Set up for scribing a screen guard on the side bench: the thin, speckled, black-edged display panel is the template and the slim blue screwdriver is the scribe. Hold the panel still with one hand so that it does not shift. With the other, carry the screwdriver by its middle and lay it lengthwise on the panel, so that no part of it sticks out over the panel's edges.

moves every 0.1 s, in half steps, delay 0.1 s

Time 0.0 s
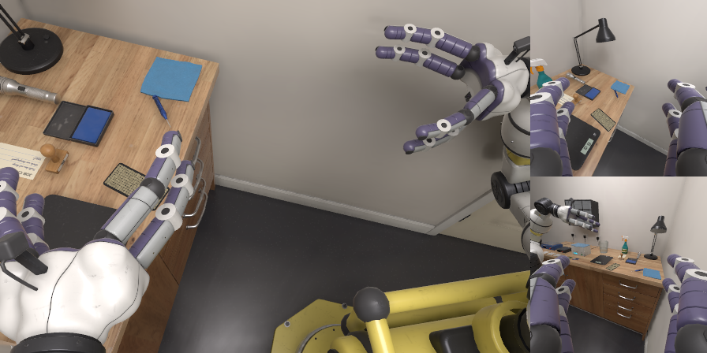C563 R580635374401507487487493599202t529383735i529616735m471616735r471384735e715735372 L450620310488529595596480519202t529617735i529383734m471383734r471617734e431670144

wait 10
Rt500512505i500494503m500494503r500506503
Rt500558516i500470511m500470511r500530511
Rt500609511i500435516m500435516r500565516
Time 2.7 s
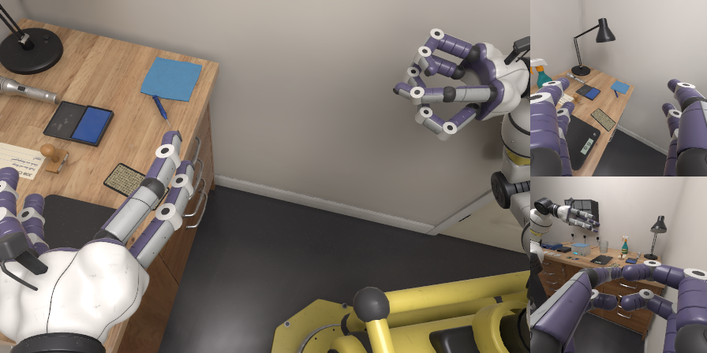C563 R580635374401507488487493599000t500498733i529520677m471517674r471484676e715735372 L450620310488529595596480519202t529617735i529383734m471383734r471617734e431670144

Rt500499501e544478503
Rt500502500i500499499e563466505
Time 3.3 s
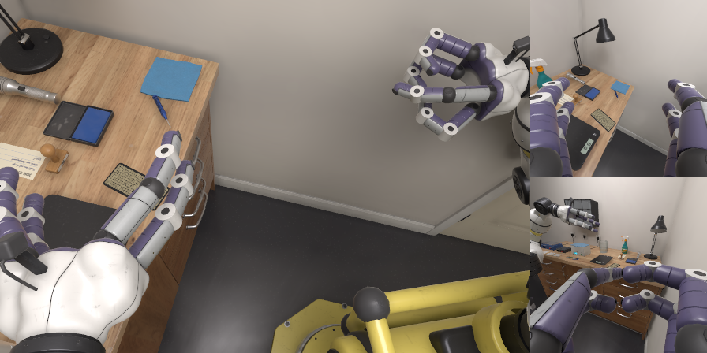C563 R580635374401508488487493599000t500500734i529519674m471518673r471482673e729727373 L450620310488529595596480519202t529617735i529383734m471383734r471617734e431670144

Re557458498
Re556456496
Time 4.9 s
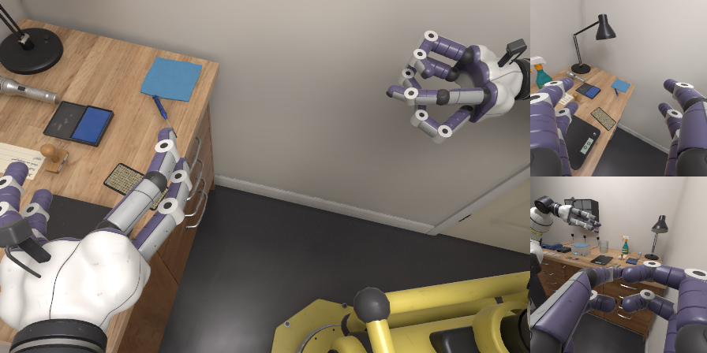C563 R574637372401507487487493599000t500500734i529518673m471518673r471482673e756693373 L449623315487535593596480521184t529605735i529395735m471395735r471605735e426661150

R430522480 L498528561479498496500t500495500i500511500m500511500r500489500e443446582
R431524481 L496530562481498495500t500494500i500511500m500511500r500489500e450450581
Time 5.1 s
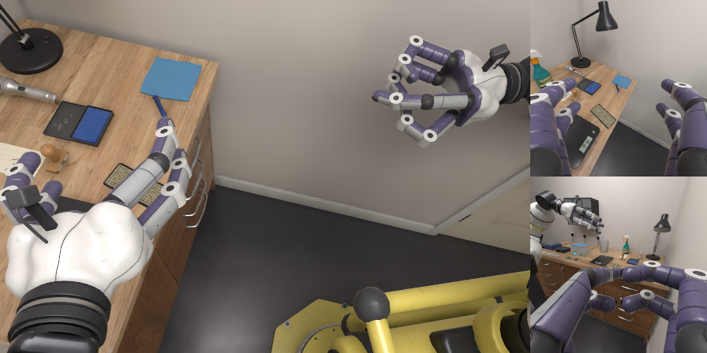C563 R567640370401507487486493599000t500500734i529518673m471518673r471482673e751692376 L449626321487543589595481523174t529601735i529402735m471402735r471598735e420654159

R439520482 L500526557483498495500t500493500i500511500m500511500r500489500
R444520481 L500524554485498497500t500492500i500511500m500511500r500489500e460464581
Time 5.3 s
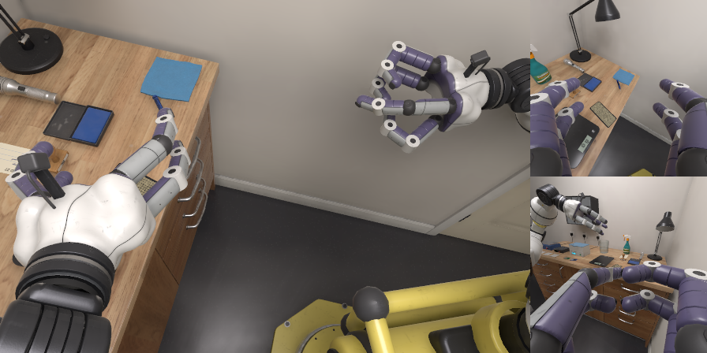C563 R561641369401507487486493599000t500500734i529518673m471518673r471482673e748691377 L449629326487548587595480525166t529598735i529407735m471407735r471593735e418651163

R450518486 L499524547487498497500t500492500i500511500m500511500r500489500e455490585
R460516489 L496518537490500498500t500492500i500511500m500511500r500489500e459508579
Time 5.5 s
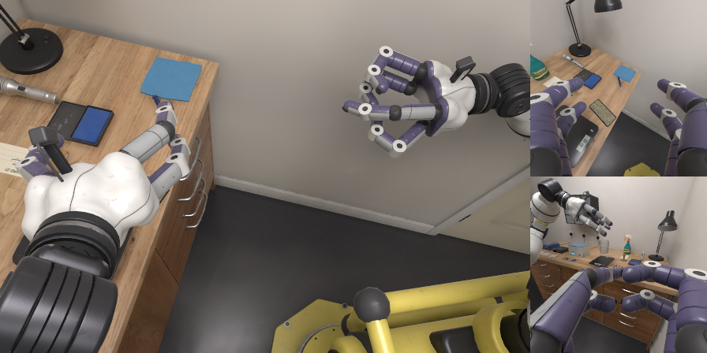C563 R553644366401507487486493599000t500500734i529518673m471518673r471482673e742689380 L449632333487555582594481528151t529592735i529415735m471415735r471585735e411646177

R470510488 L500512526493500498500t500491500i500512500m500512500r500488500e465514572
R472510491 L500510526493500498500t500491500i500512500m500512500r500488500e471508567
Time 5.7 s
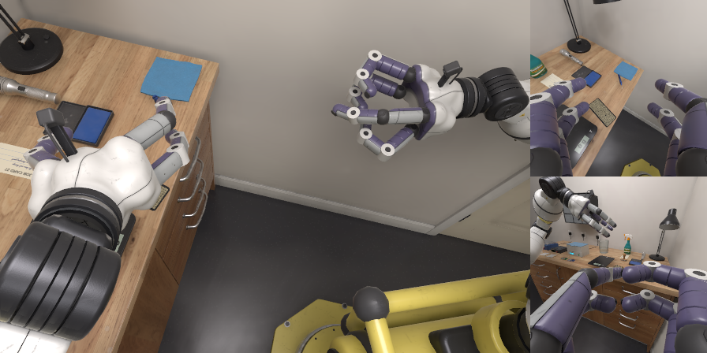C563 R550645366401507487486493599000t500500734i529518673m471518673r471482673e740689380 L449634336487558581594481528143t529588735i529420735m471420735r471580735e409647181

R472512494 L500512528492500499500t500491500i500512500m500512500r500488500e473506565
R471510493 L499514527492500499500t500491500i500512500m500512500r500488500e479502560
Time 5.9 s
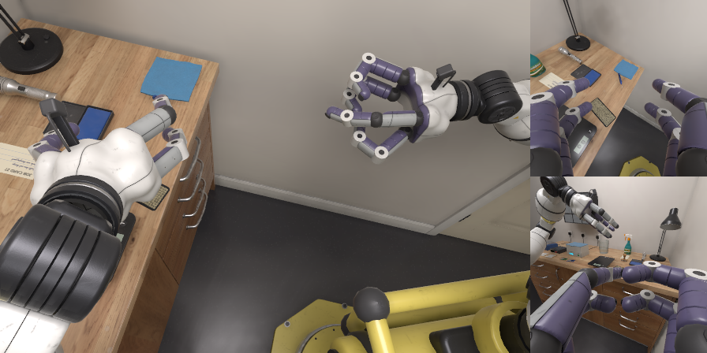C563 R547646365401507487487493599000t500500734i529518673m471518673r471482673e738689381 L448635338488560579594481529129t529582735i529428735m471428735r471572735e406648188

R472510491 L499514527492498499500t500490500i500512500m500512500r500488500e485494548
R470510491 L497514528492498499500t500490500i500512500m500512500r500488500e499472527
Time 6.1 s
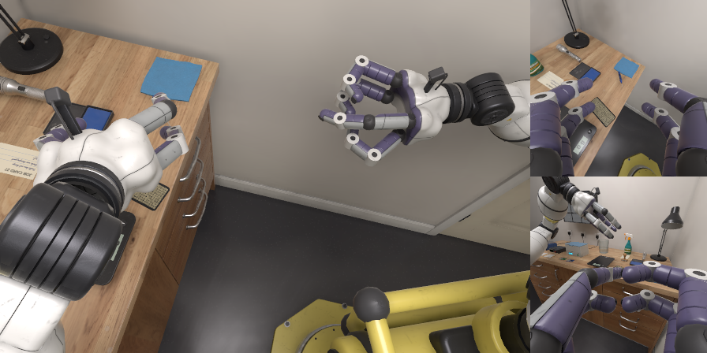C563 R543648364401507487487493599000t500500734i529518673m471518673r471482673e734688382 L448637342488564576594482530114t529575735i529436735m471436735r471564735e403647197

R467512491 L499516531490498498500t500490500i500512500m500512500r500488500e510450510
R464514490 L501516533490498498500t500489500i500512495m500512495r500488495
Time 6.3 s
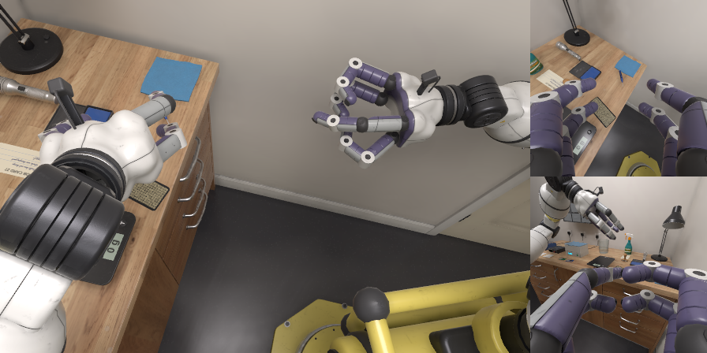C563 R540649363401507487487493599000t500500734i529518673m471518673r471482673e730688383 L448639345487567573593483532100t529569735i529443735m471443735r471556735e404641198

R463514489 L498516532492500496500t500488500i500512487m500512487r500488487
R463516489 L498516532492500496500t500488500i500512481m500512481r500488481
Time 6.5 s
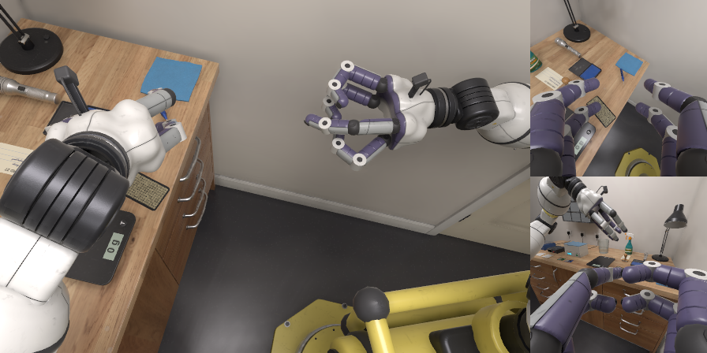C563 R537650362401507487487493599000t500500734i529518673m471518673r471482673e729688384 L448640347487569571593483533089t529564735i529449734m471449734r471551734e406636198

R460516491499502498500 L495518535492500496500t500488497i500511481m500511481r500489481
R453516486499502496500 L500522541489500496500t500487489i500511488m500511488r500489488
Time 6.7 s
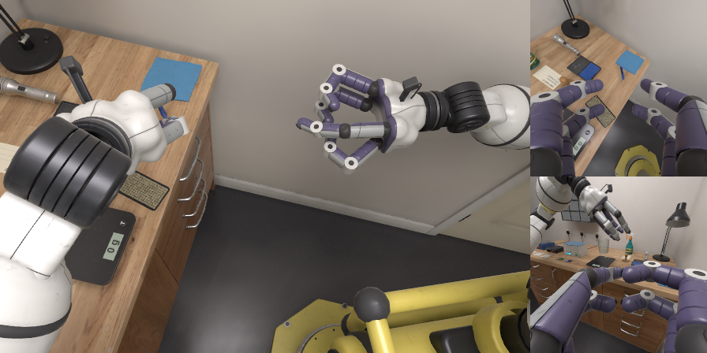C563 R533652361401507487487493599000t500500734i529518673m471518673r471482673e725689385 L448643351488572568592484534072t529556735i529459723m471458723r471542723e408630199

R445520485501502492500e445484511 L498526548486500496500t500488484i500510495m500510495r500490495
R441522484500504490500e439482510 L496530552485498494500t500489482i500509499m500509499r500491499
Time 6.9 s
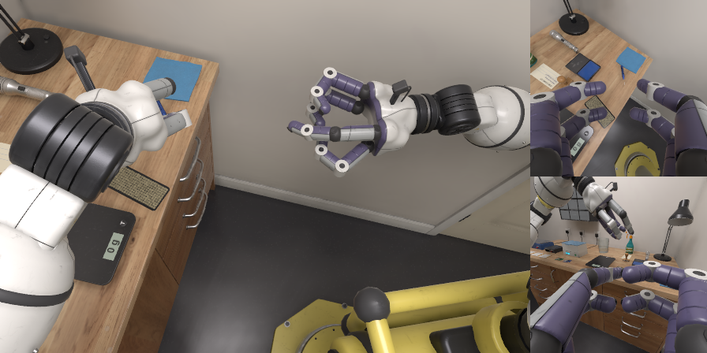C563 R526654359401509487487493599000t500500734i529518673m471518673r471482673e717688386 L448646356488577563592485536053t529545728i529467711m471467711r471533711e412618204

R441522484500504487500 L497530554485498494500t500489486
R434524481500504484500 L497534557483498495500t500491492
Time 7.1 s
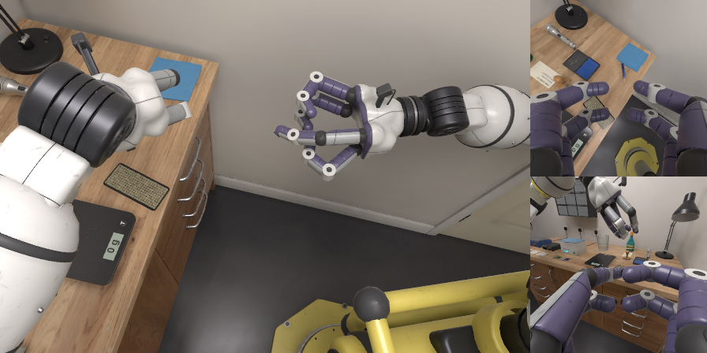C563 R520657357402513488487494599000t500500734i529518673m471518673r471482673e710686387 L448649362489581557591485538040t529538716i529472711m471472711r471528711e415609210

R431528484499506483500 L495536561483500495500t500493496
R428530481501506482500 L496538562482500494500t500493499
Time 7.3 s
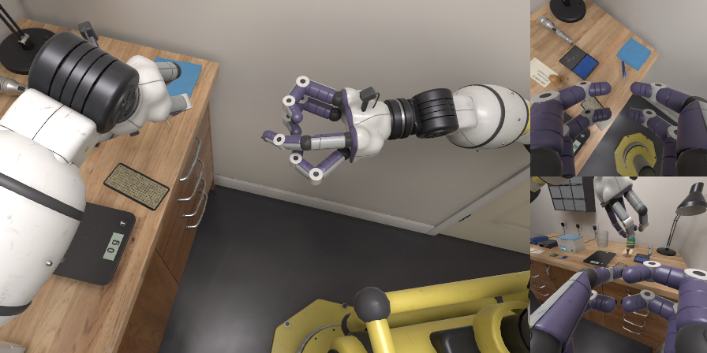C563 R515659356402517489487494599000t500500734i529518673m471518673r471482673e706684388 L447652366489585552591487540034t529533712i529474711m471474711r471526711e417605214

R425530480501506482500 L495542563482498494500t500499499i500504498m500504498r500496498
R422532480499506480500 L494544566481498495500t500500499i500501499m500501499r500499499
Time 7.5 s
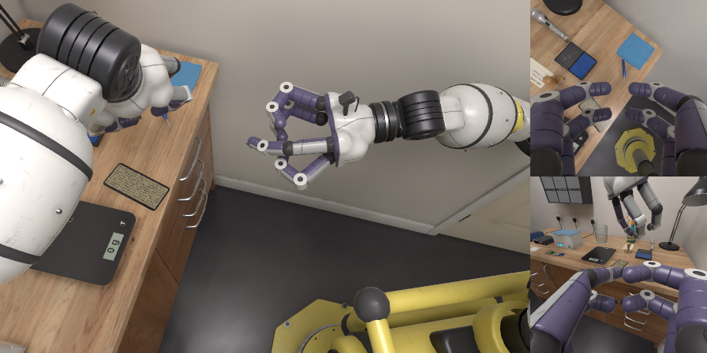C563 R507662354403523490489495599000t500500734i529518673m471518673r471482673e697681388 L447657372491589545591488541030t529529711i529474711m471474711r471526711e420599223

R418538478500506477500 L494550569478498495500t500498500i500499500m500499500r500501500
R416540478500508477500 L494552572478496495500i500498501m500498501r500502501
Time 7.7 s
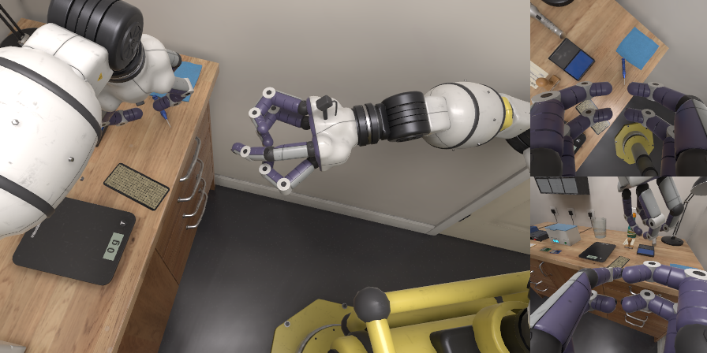C563 R499666352405530491490497599000t500500734i529518673m471518673r471482673e687677388 L447661379492593537590490542027t529529710i529476710m471476710r471524710e424593234

R413544478500508477500e394450480 L495558571478496495500
R413546478500508477500e395448474 L494562569478496495500e520496563
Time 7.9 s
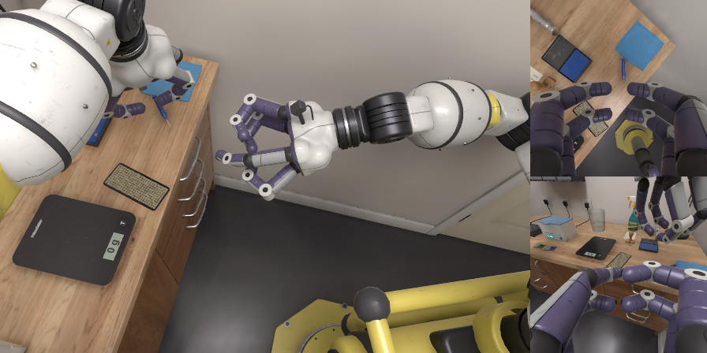C563 R488672349408540493492498600000t500500734i529518673m471518673r471482673e671670385 L446669388495597525589493545026t529526710i529474710m471474710r471526710e430589254

R414552479501506479500e400436468 L493570567478496495500e533510625
R413556478502506478500 L493574565473496496500e537520635
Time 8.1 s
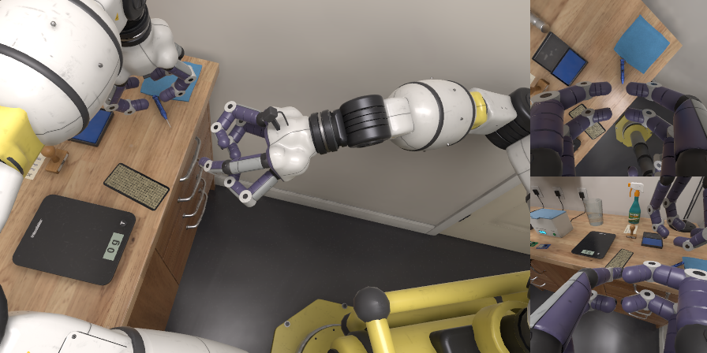C563 R481676348411545494493499600000t500500734i529518673m471518673r471482673e666667384 L446674393496598519589494546026t529526711i529474711m471474711r471526711e431589260

R423560485501508479500 L498576558476498496500e520538617
R437556489501508482500 L496570539485498497500e494556582
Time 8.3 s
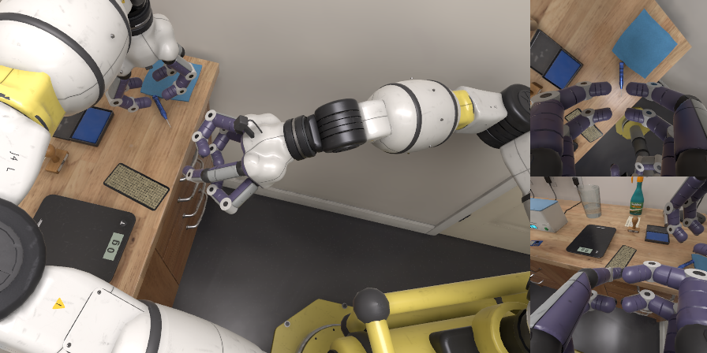C563 R472682346415553495494499600000t500500734i529518673m471518673r471482673e655661380 L446682399499600508588497548026t529526711i529474711m471474711r471526711e435592275

R456546489502506486500 L498554520493498501500e474560544
R471538495501504489500 L498542510e473540511
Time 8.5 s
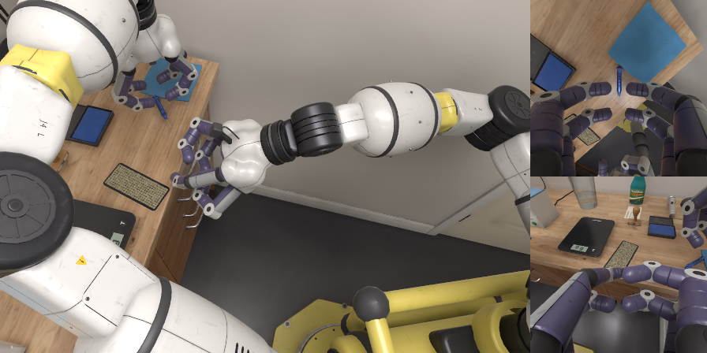C563 R465688344419559497496500600000t500500734i529518673m471518673r471482673e645659376 L446689403501600500588500548026t529526711i529474711m471474711r471526711e436598286

R486524498 L500524503
hold
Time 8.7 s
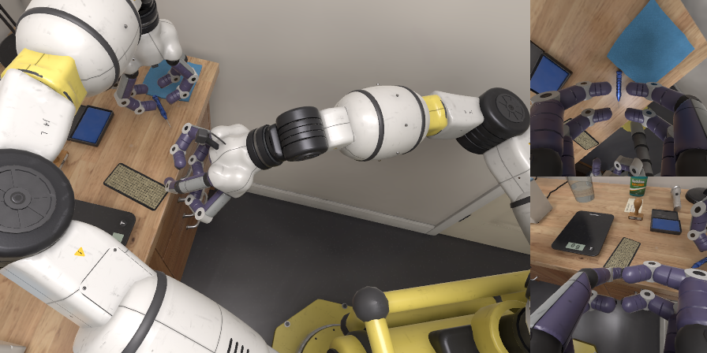C563 R461694344422563498497500600000t500500734i529518673m471518673r471482673e640659373 L446695405500600499587501549026t529526711i529474711m471474711r471526711e433603289

hold
R500500500
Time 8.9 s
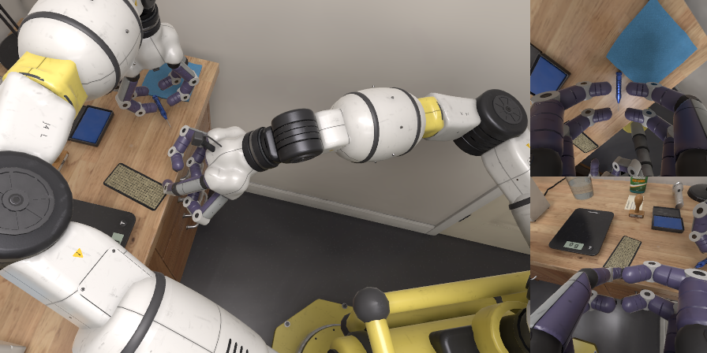C563 R461694344422563498498500600000t500500734i529518673m471518673r471482673e640659373 L446696405499600499587501549026t529526711i529474711m471474711r471526711e433603288

hold
hold
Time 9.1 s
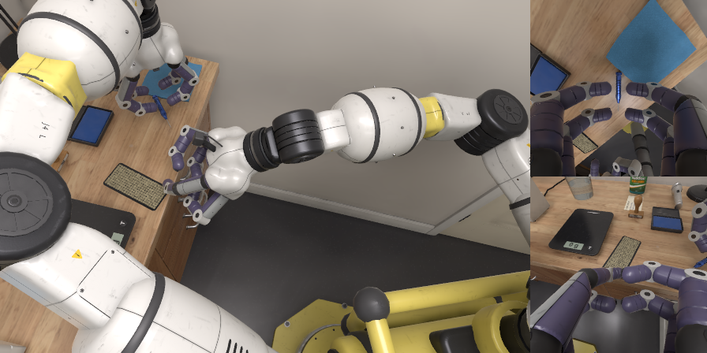C563 R461694344422563498498500600000t500500734i529518673m471518673r471482673e640659373 L446695405499600500587501549026t529526711i529474711m471474711r471526711e432603288

R490500500 L499512498
R479504499 L500524497
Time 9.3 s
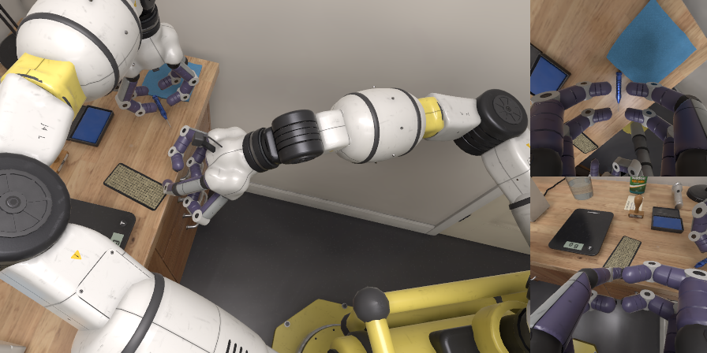C563 R461694344422563498498500600000t500500734i529518673m471518673r471482673e639659373 L446696405500600500587500549026t529526711i529474711m471474711r471526711e432603288

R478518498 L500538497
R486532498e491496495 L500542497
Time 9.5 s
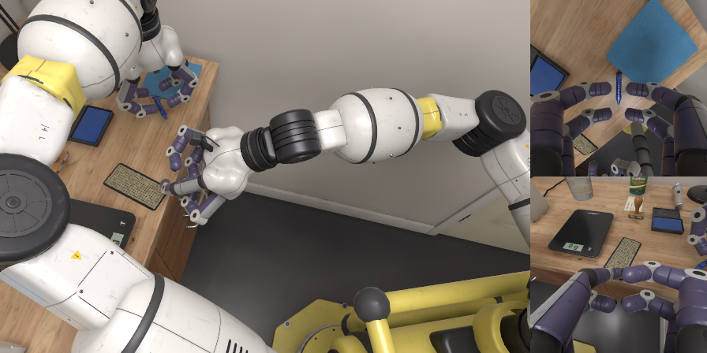C563 R459694344422563498498500600000t500500734i529518673m471518673r471482673e638659372 L446698404499600500587501549026t529526711i529474711m471474711r471526711e432603288

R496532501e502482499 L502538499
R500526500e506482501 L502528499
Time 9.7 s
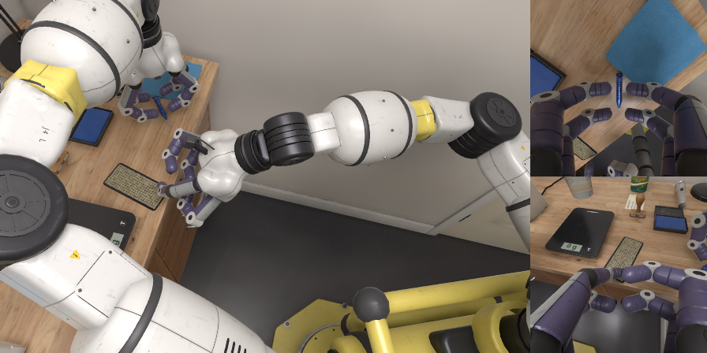C563 R457698344422563498498500600000t500500734i529518673m471518673r471482673e636659371 L446702404499600500587501549026t529526711i529474711m471474711r471526711e431605288

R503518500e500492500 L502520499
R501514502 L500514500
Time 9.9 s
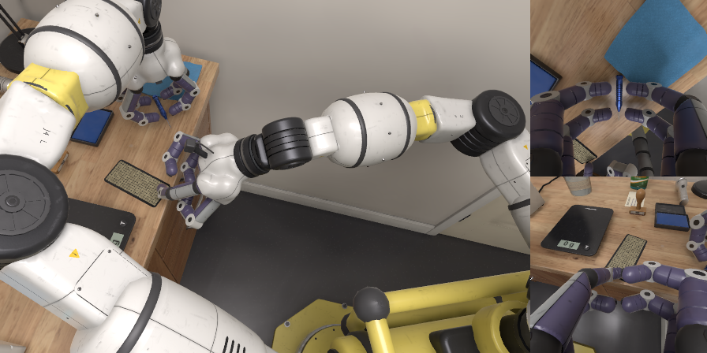C563 R457701343422563499498500600000t500500734i529518673m471518673r471482673e637657371 L446706404499600500587501549026t529526711i529474711m471474711r471526711e430606288

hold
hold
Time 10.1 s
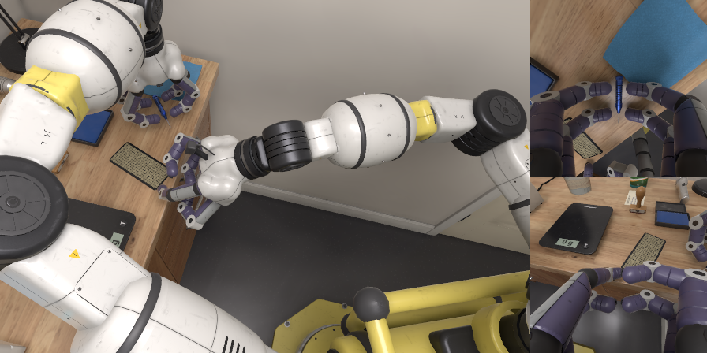C563 R457702344422563499498500600000t500500734i529518673m471518673r471482673e637658372 L446707404499600500587501549026t529526711i529474711m471474711r471526711e430606288

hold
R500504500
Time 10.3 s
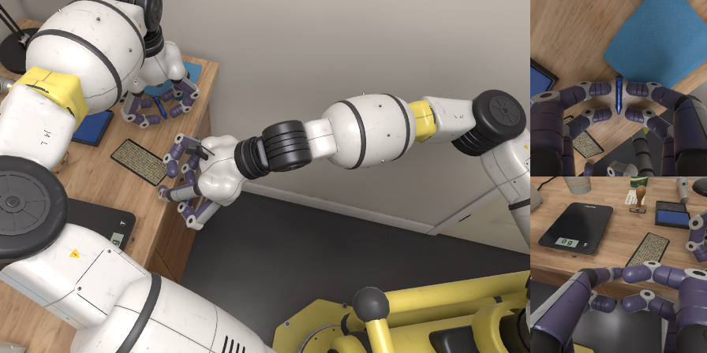C563 R457702344422562498498500600000t500500734i529518673m471518673r471482673e637658372 L446707404499600500587500549026t529526711i529474711m471474711r471526711e430606288

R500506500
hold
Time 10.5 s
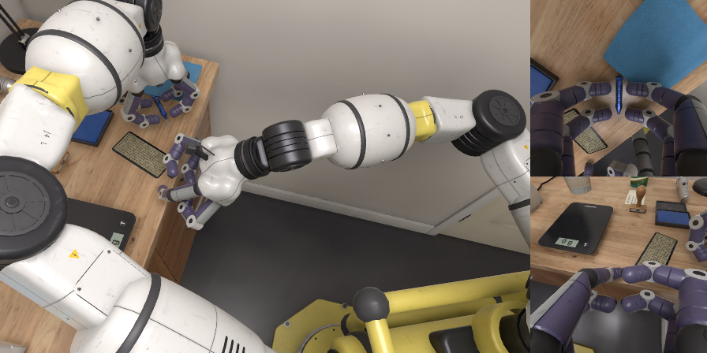C563 R457702344422562498498500600000t500500734i529518673m471518673r471482673e637658372 L446707404499600500587500549026t529526711i529474711m471474711r471526711e430606288

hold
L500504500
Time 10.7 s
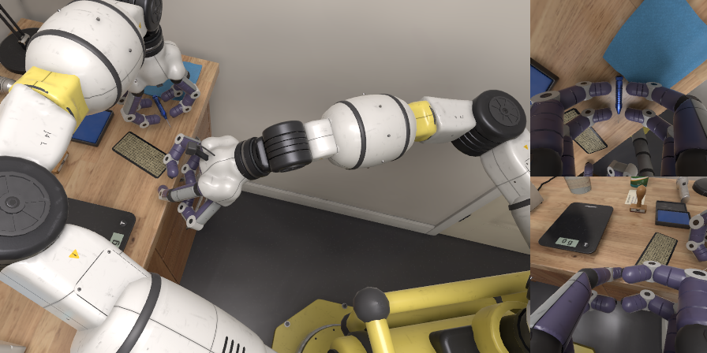C563 R457702344422562498498500600000t501500734i529518673m471518673r471482673e637658372 L446707404499600500587500549026t529526711i529474711m471474711r471526711e430606288

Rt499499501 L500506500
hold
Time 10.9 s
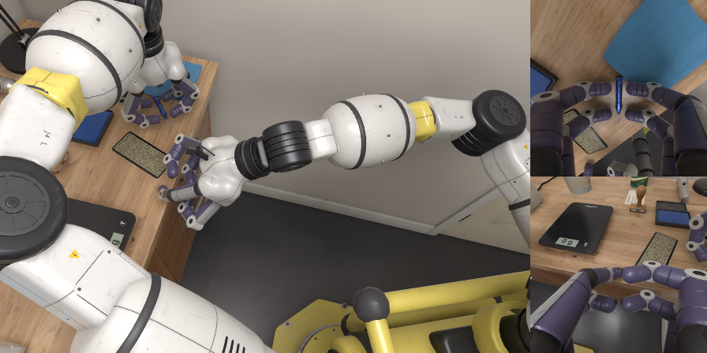C563 R457702344422562498498500600000t501500734i529518673m471518673r471482673e637658372 L446708404499600500587500549026t529526711i529474711m471474711r471526711e430606288

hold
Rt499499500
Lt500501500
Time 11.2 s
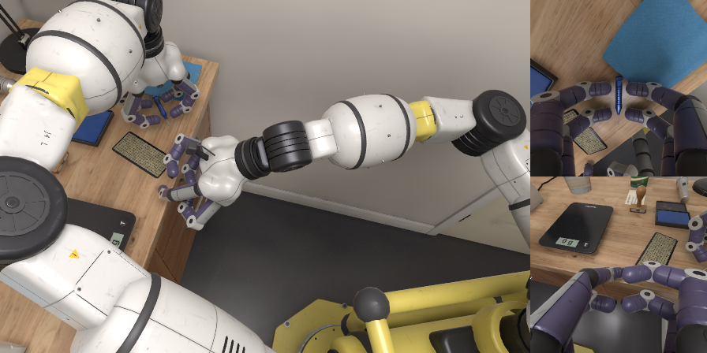C563 R457702344422562498498500600000t501501735i529518673m471518673r471482673e637658372 L446708404499600500587500549026t529525710i529474711m471474711r471526711e430606288

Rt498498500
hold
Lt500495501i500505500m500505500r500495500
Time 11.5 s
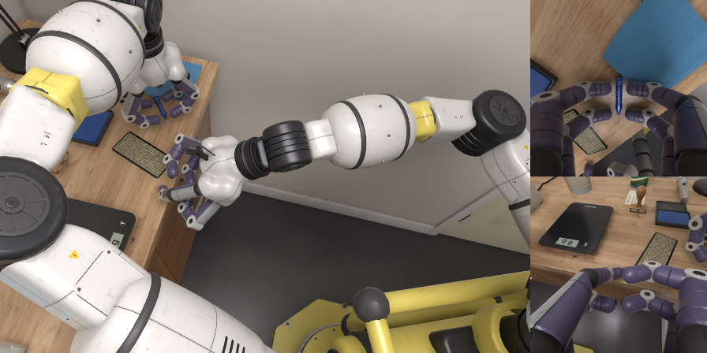C563 R457702344422562498498500600000t500500735i529518673m471518673r471482673e637658372 L446708404500600500587500549026t529526710i529474711m471474711r471526711e430606288

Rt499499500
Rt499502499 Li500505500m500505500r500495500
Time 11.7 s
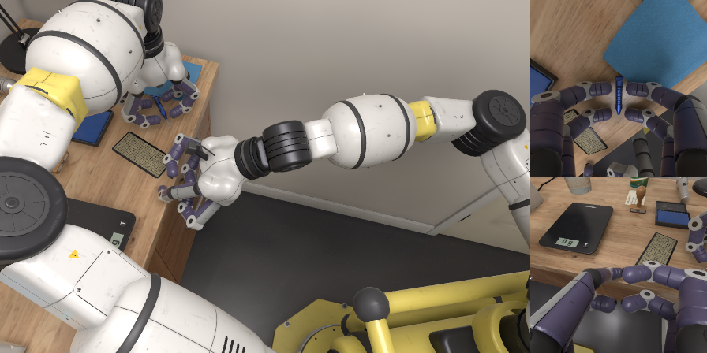C563 R457702344422562498498500600000t500500735i529518673m471518673r471482673e637658372 L446708404500600500587500549019t529522711i529477711m471477711r471523711e430606288

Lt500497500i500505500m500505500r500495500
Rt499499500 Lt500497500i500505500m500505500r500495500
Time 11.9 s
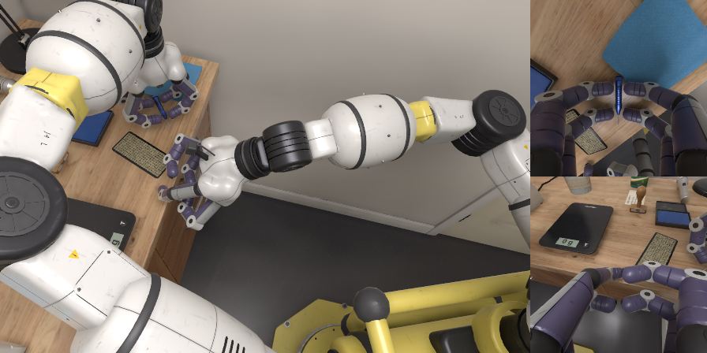C563 R457702343422562498498500600000t500501735i529518673m471518673r471482673e637658372 L446708404500600500587500549016t529521711i529479711m471479711r471521711e430606288

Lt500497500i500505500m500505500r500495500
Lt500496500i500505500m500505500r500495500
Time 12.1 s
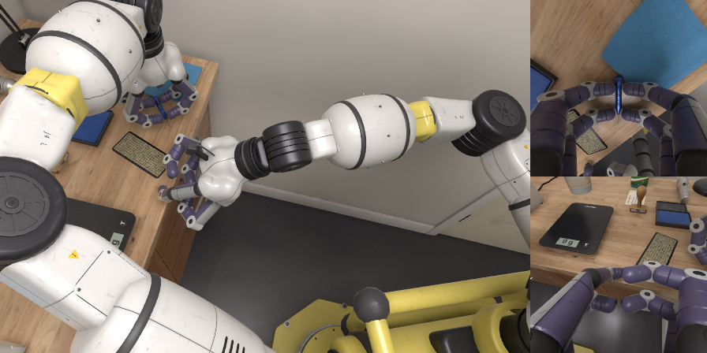C563 R457702343422562498498500600000t500501734i529518673m471518673r471482673e637658372 L446708404499600500587500549011t529519711i529482711m471482711r471518711e430606288

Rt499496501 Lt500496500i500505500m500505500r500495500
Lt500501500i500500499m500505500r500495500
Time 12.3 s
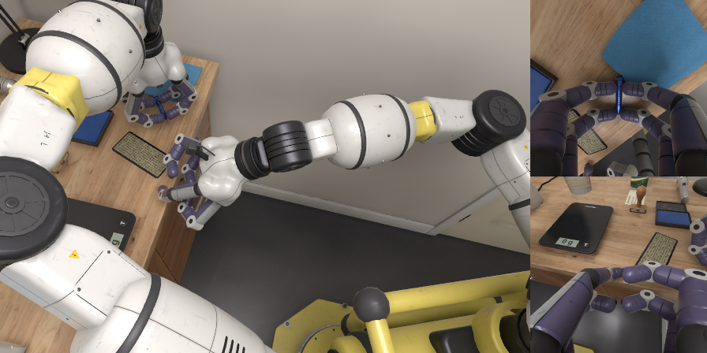C563 R457702344422562498498500600000t500500735i529518673m471518673r471482673e637658372 L446708404499600500587500549008t529517711i529484711m471485711r471515711e430606288

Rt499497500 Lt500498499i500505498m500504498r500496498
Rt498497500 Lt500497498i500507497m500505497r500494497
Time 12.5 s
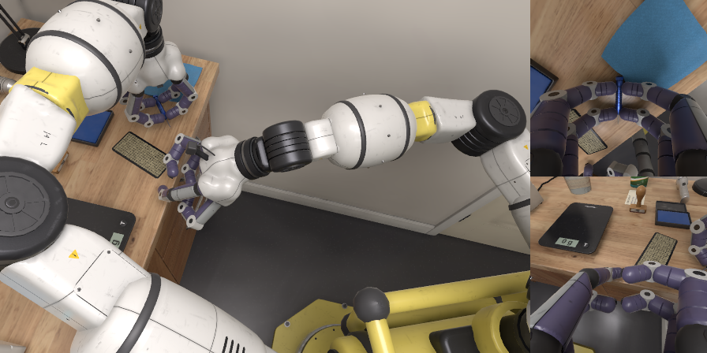C563 R457702344422562498498500600000t500500735i529518673m471518673r471482673e637658372 L446708404499600500587500549008t529518711i529484711m471486712r471514712e430606288

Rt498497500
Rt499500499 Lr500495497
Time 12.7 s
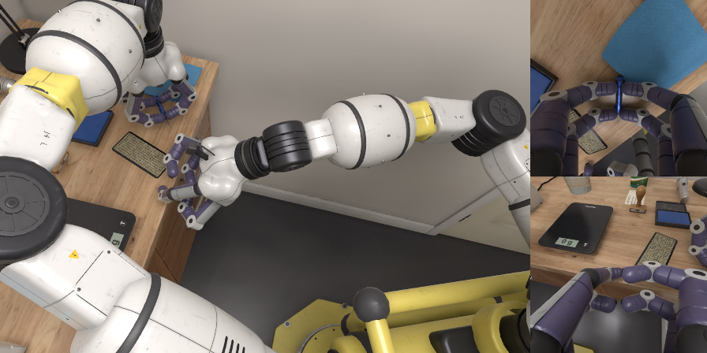C563 R457702344422562498498500600000t500499734i529518673m471518673r471482673e637658372 L446708404500600500587500549007t529517711i529485711m471486711r471514711e430606288

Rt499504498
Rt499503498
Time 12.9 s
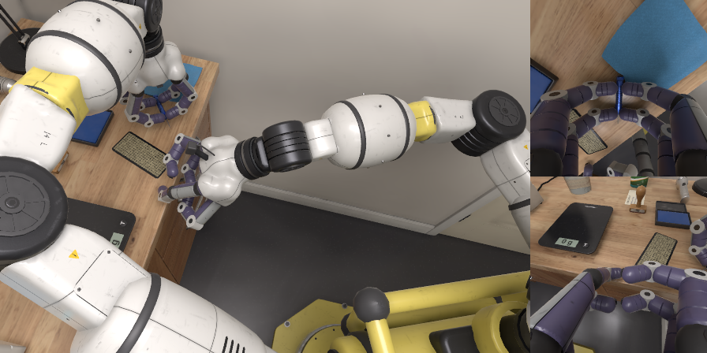C563 R457702344422562498498500600000t500499734i529518673m471518673r471482673e637658372 L446708404499600500587500549006t529517711i529486711m471486711r471514711e430606288

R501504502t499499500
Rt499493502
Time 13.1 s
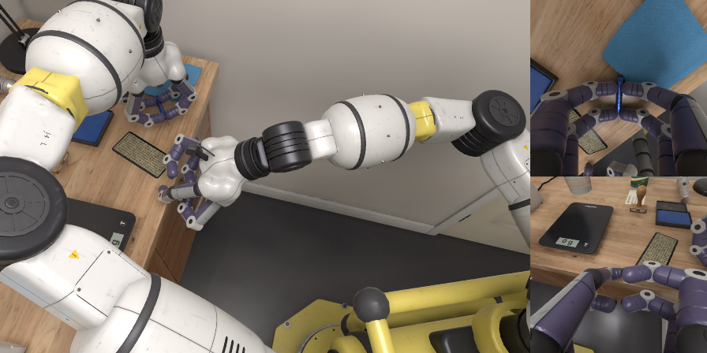C563 R457702343422562498498500600000t500501733i529518673m471518673r471482673e637658372 L446708404499600500587500549006t529517711i529486711m471486711r471514711e430606288

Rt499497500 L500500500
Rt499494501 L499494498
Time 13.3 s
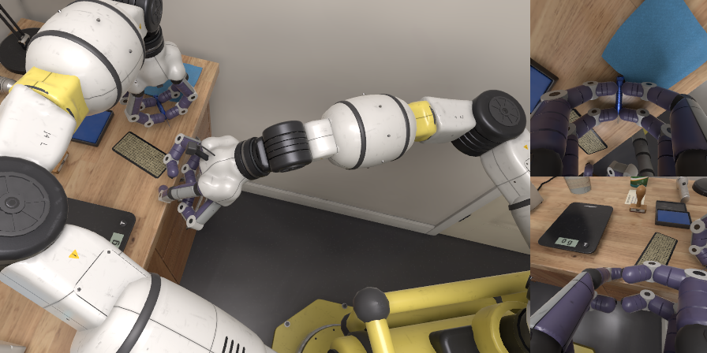C563 R457702344422562498498500600000t500499733i529518673m471518673r471482673e637658372 L446708404499600500587500549006t529517710i529486711m471486711r471514711e430606288

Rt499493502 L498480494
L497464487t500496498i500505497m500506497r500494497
